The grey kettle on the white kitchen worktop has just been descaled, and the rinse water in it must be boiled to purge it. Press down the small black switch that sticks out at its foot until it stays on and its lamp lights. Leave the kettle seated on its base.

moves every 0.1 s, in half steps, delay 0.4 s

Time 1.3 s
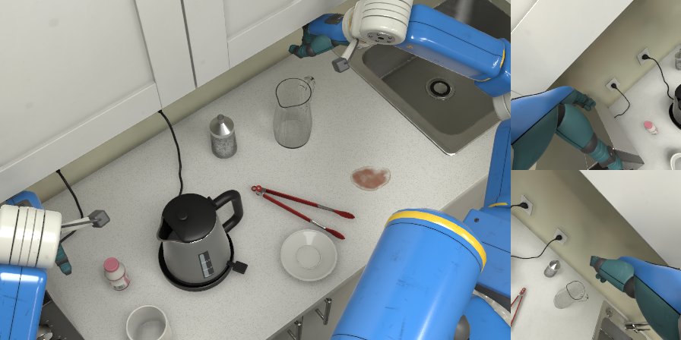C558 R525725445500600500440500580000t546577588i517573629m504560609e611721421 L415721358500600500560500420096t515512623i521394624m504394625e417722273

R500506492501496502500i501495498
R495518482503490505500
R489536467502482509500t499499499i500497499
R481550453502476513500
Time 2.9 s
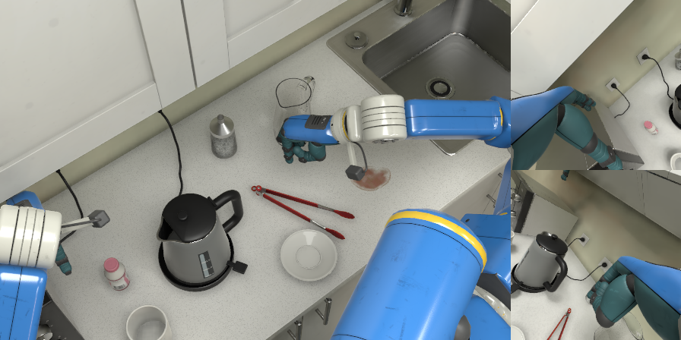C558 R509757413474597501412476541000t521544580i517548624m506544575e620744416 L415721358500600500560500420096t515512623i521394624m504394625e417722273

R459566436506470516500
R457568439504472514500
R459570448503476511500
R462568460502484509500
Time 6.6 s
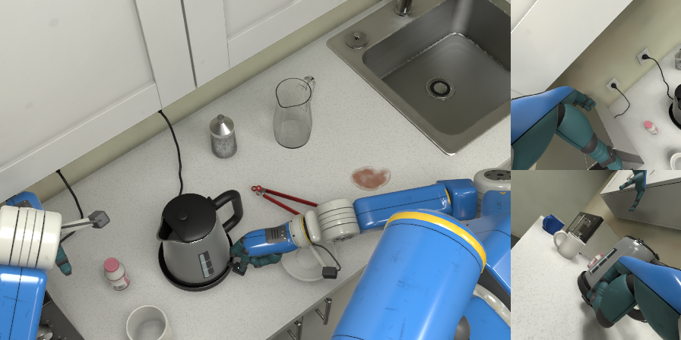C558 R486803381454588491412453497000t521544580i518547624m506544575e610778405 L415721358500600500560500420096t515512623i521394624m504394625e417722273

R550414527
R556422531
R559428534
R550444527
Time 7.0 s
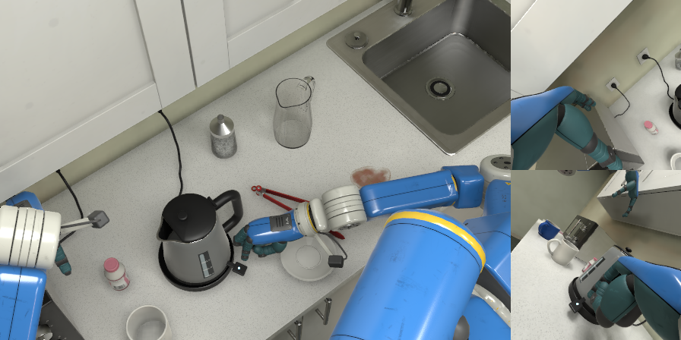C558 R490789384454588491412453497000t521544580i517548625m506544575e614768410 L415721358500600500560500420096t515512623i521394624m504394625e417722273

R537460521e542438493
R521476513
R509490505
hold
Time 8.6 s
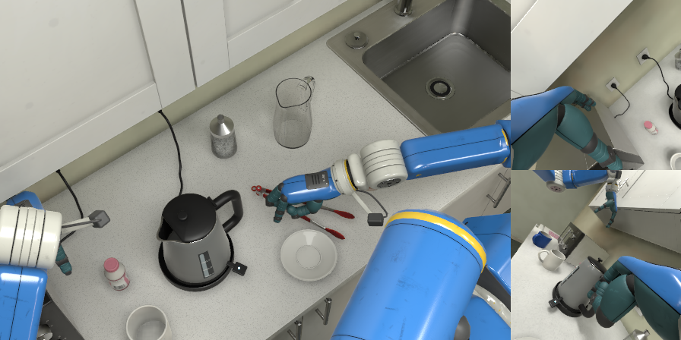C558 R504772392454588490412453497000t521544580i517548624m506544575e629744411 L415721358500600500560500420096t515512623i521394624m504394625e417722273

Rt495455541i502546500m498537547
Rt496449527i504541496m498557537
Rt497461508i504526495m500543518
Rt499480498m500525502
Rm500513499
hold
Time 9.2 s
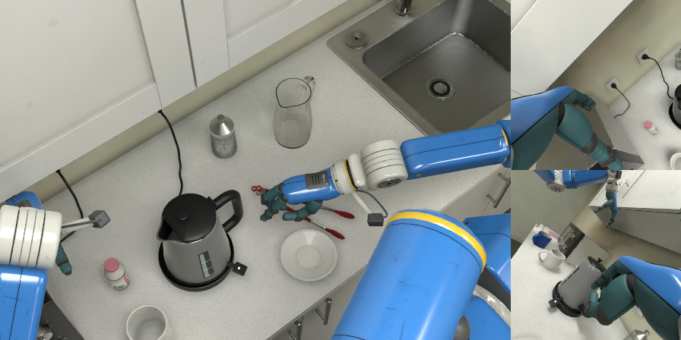C558 R504772392454588491412453497024t518529616i517580629m504555608e629744411 L415721358500600500560500420096t515512623i521394624m504394625e417722273

hold
hold
hold
hold
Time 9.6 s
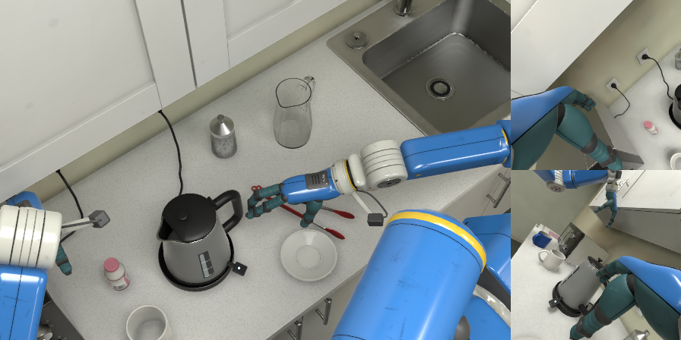C558 R504772392454588491412453497096t515489623i521606624m504601625e629744411 L415721358500600500560500420096t515512623i521394624m504394625e417722273

hold
hold
hold
hold
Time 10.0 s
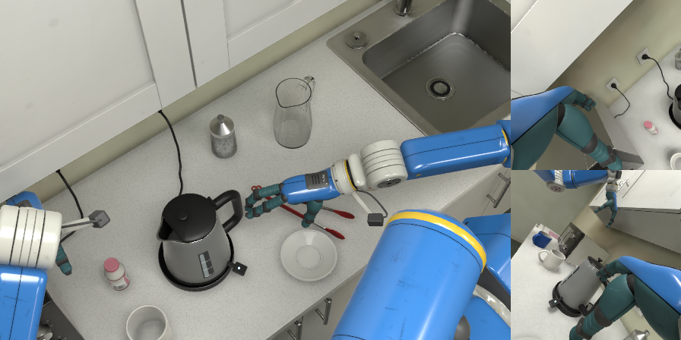C558 R504772392454588491412453497096t515488623i521606624m504606625e629744411 L415721358500600500560500420096t515512623i521394624m504394625e417722273

hold
hold
hold
hold
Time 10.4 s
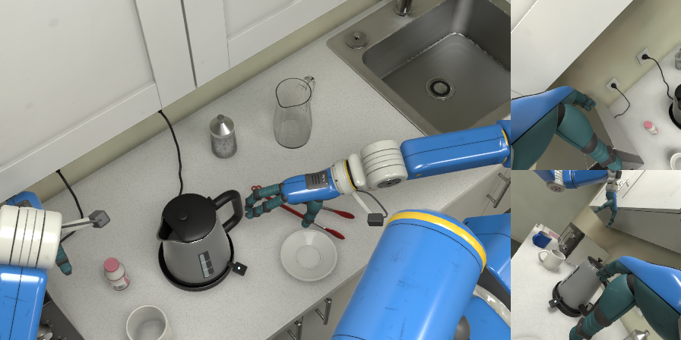C558 R504772392454588491412453497096t515488623i521606624m504606625e629744411 L415721358500600500560500420096t515512623i521394624m504394625e417722273

hold
hold
hold
hold
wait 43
done
